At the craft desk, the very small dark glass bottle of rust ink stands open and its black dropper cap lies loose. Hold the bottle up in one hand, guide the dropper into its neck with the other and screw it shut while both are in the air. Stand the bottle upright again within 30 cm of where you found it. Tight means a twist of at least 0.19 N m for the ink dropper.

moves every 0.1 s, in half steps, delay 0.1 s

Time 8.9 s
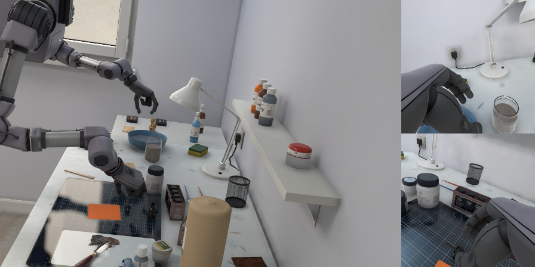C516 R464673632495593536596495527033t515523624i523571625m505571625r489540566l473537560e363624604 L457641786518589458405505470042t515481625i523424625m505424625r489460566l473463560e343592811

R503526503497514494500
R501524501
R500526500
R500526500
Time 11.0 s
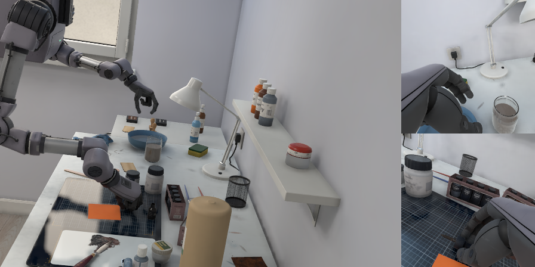C516 R465683633501594534598492518015t515531625i522562625m505558626r489540566l473537560e361626613 L457641786518589458405505470042t515481625i523424625m505424625r489460566l473463560e343592811

Rt502517495l500500497
Rt501511497i499493498m500496499r500500497
R501498501i499492497r500500497l500500498
R501486501i499491497l500500498
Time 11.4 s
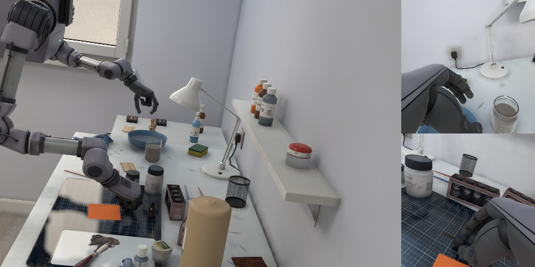C516 R465683633501594534598492518010t515535624i522563626m505557625r489540562l473537557e361626613 L457641786518589458405505470042t515481625i523424625m505424625r489460566l473463560e343592811

R500472500t501510497r500500497l500500498
R499458499
R500448500r500501497l500501498
R501436501
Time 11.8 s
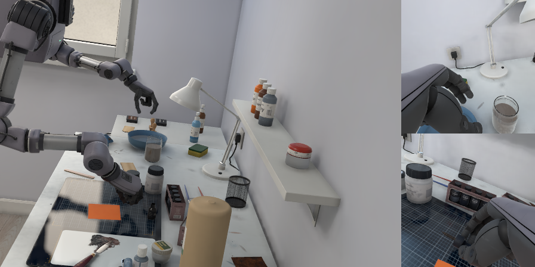C516 R465677633501594534598492518009t515535624i522562625m505556624r489540559l473537555e360626612 L457641786518589458405505470042t515481625i523424625m505424625r489460566l473463560e343592811

R500434500
R499440499t502511497i499492498r500501499l500501498
R500452500r500501499
R500472500r500501499
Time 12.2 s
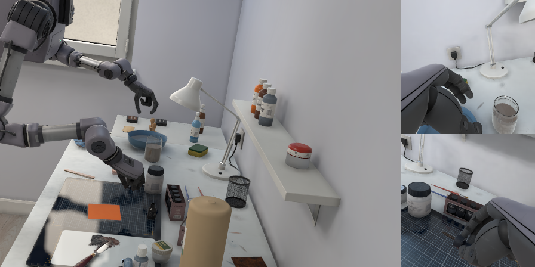C516 R465663633502594534598492518009t515535624i522562625m505556624r488542557l473539552e359625608 L457641786518589458405505470042t515481625i523424625m505424625r489460566l473463560e343592811

R500490500i499491497r500501499l500501499
hold
hold
hold
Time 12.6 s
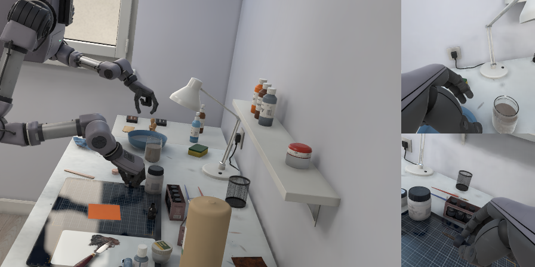C516 R465661633501594534598492518009t515535624i522562625m505556624r488543556l472540551e360625606 L457641786518589458405505470042t515481625i523424625m505424625r489460566l473463560e343592811

B498496500
B495488500
R500500497 B491479500
B487470500
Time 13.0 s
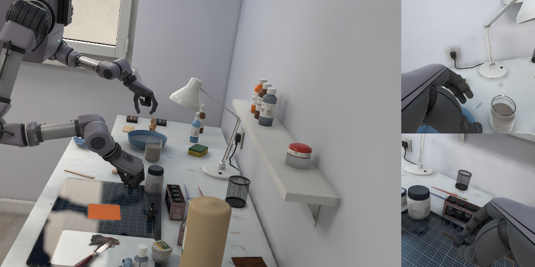C516 R464661630501594534598492518009t515535624i522562625m505556624r488543556l472540551e359625604 L456640783518589458405505470042t515481625i523424625m505424625r489460566l473463560e342591809

B483462500
B480455500
B477450500
B475445500
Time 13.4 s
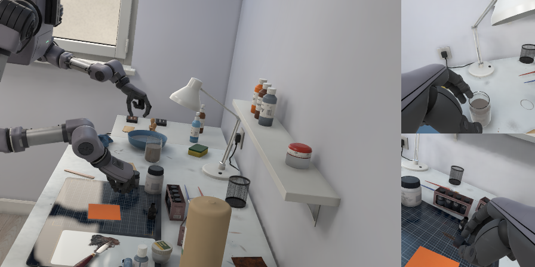C516 R458661612501594534598492518009t515535624i522562625m505556624r488543556l472540551e354625589 L450640765518589458405505470042t515481625i523424625m505424625r489460566l473463560e337591793

B474441500
B473438500
B471436500
B471435499
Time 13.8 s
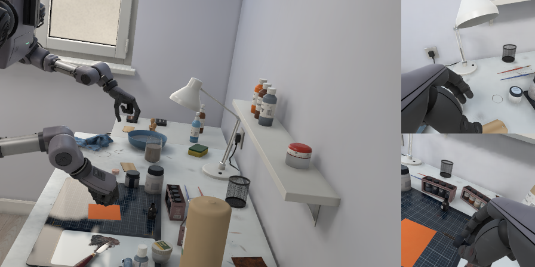C516 R449661586501594534598492518009t515535624i522562625m505556624r488543556l472540551e345625563 L441640739518589458405505470042t515481625i523424625m505424625r489460566l473463560e328592768

B472437499
B473438500
B475443500
B476446500
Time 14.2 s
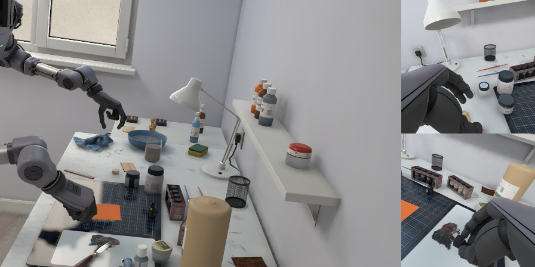C516 R439661557501594534598492518009t515535624i522562625m505556624r488543556l472540551e335625534 L431641710518589458405505470042t515482625i523424625m505424625r489460566l473463560e319592739

B478451500
B481457500
B484465500
Ri499491497m500499500 B487473500
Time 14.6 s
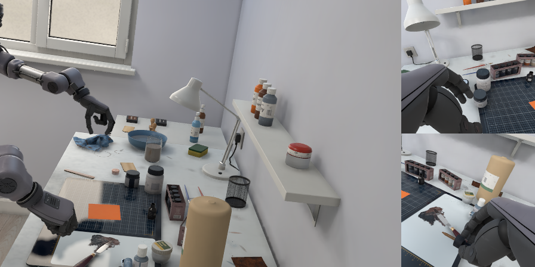C516 R432661536501594534598492518009t515535624i522562625m505556624r488543556l472540551e328625512 L424641689518589458405505470042t515482625i523424625m505424625r489460566l473463560e311592717

B491480500
B496489500
hold
hold
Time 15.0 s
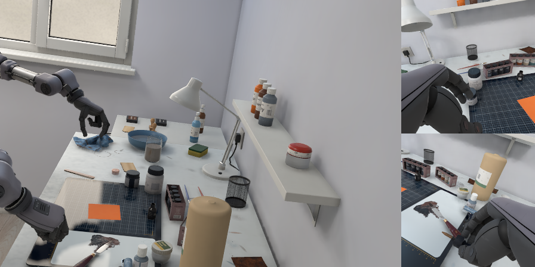C516 R430661529501594534598492518009t515535624i522562625m505556625r488543556l472540551e325625503 L422641682518589458405505470042t515482625i523424625m505424625r489460566l473463560e308592707

hold
hold
hold
hold
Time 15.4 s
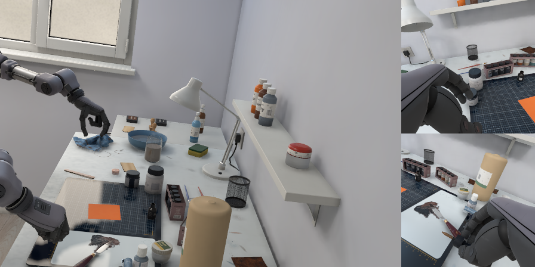C516 R430661529501594534598492518009t515535624i522562625m505556625r488543556l472540551e325625503 L422641682518589458405505470042t515482625i523424625m505424625r489460566l473463560e308592708

R513488504499492501500 L512506490497498500500
R527474506499484504500 L527512479494496497500
R545458504499478504500i499490496m500498499 L544518464490496496500
R551452506499472504500i499490497 L551522460487496496500
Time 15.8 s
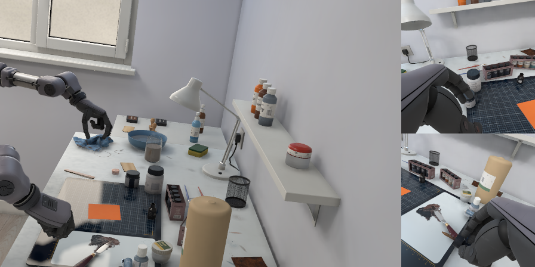C516 R434657530497594533597494525009t515535624i522562625m505556625r488543556l472540551e330625502 L426642679520587455405505468042t515482625i523424625m505424625r489460566l473463560e310600701

R557444512496468504500i499491497 L560526452486494495500
R564436513495464506500t502512496i499491497 L571530443481492494500
R561434516492464500500t502513495i499489496m500498499 L574532440481492494500
R556434519488466495500t502515495m500497499 L574534440481492494500
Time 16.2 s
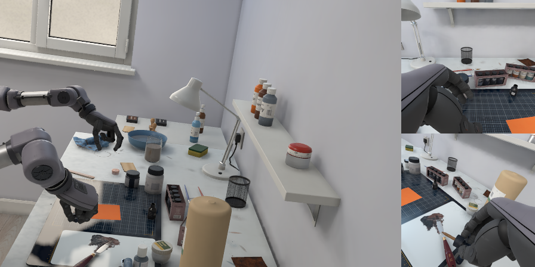C516 R446645532486595528588498548009t515535624i522561625m505556625r488543556l472540551e352625501 L440648668526580446407505463042t515482625i523424625m505424625r489460566l473463560e321620679

R546434521484468491500t502510497i499491497m500499500 L575534439481490494500
R542436520482470487500 L575534439483490495500
R539438520480472484500 L575536439483490495500
R536438520481472482500 L574534440483492492500
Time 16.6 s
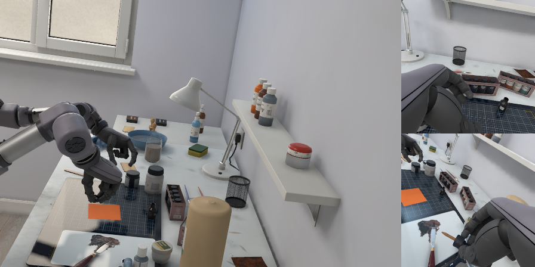C516 R456632536489599513574499567009t515535624i522561625m505556625r488543556l472540551e371622509 L456655654532571437410503457042t515482625i523424625m505424625r489460566l473463560e337628658

R531440520482474481500 L571538443483492492500
R525440520482474478500 L570544442484492494500
R521442519482474478500 L562544451489494498500
R519442520484474477500 L552546458491494498500
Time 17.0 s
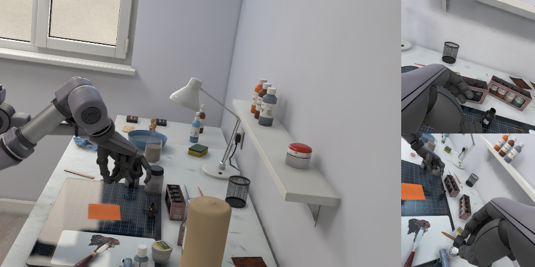C516 R463619540503600499559499581009t515535624i522561625m505556625r488543556l472540551e383618521 L472663641539561431412501452042t515482625i523424625m505424625r489460566l473463560e350627645

R518448519486474476500 L540540469494496497500
R515454519486474476500 L529532475496496499500
R512464519488476475500 L517518488
R512474519491476475500
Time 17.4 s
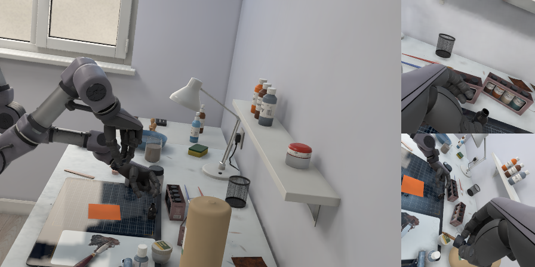C516 R467607544522597490542499591009t515535624i522561625m505556625r488543556l472540551e390614530 L480671635541557429414500449042t515482625i523424625m505424625r489460566l473463560e361624640

R508486518491474475500
R506488520492474473500
R506492520493474472500
R505494518495474473500
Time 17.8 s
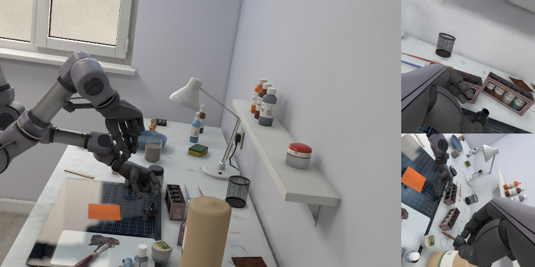C516 R470604548543590490524499597009t515535624i522561625m505556625r488543556l472540551e390614536 L480671635542557429414500449042t515482625i523424625m505424625r489460566l473463560e362624640

R502498518496474475500
R502500518498474473500
R502502518499474475500
R502502518500472473500t503511496i499490497m500498499
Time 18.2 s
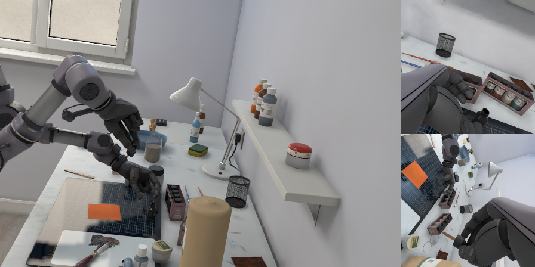C516 R471603552561579498505499600009t515535624i522561625m505556625r488543556l472540551e386616536 L480671635542557429414500449042t515482625i523424625m505424625r489460566l473463560e362624640

R501504520502474474500t503513496m500497499
R499504518502476477500t503515495i499489496m500497498
R499502516502480480500t502510497i499491497m500499500
R500502511504482484500i499490497
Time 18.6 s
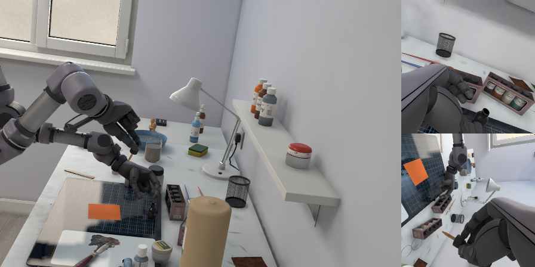C516 R472603557573567511486500599008t515536624i522561625m505555625r488543556l472540551e382619533 L480671635542557429414500449042t515482625i523424625m505424625r489460566l473463560e362624640

R499502507502490491500
Rm500499499
hold
hold
